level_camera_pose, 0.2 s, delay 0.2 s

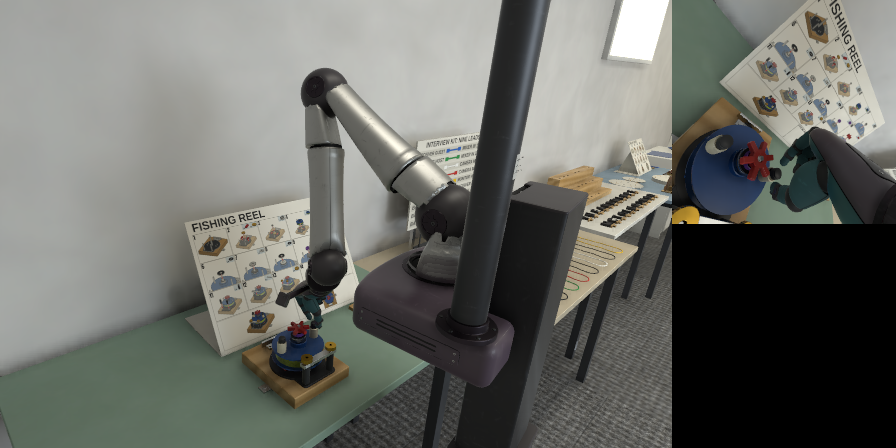R -21 601 933, 24 96 17, -57 0 82, 14, tips 15 26 125, 15 68 126, 7 42 71, -10 42 63, -21 39 58. Base. Camera 732, 2 35 94, 100 -6 0
R495650483524596517443500582014t500500500i500500500m500500500r500500500l500500500 B500500500

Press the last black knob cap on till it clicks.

R495642483524596517443500582014t500499500i500499500m500500502r500500501l500500501
